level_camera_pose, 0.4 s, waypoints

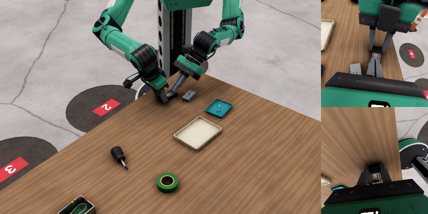R -11 811 1115, 27 94 21, -60 0 80, 34. L 42 798 1148, -57 71 -43, -60 0 80, 2. Camera 1651, -1 61 79, 100 2 0
R497703529527594521440500580034 L510699537443571457440500580002

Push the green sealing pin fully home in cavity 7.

R497706529526594521440499580024 L510700537443571458440500580026
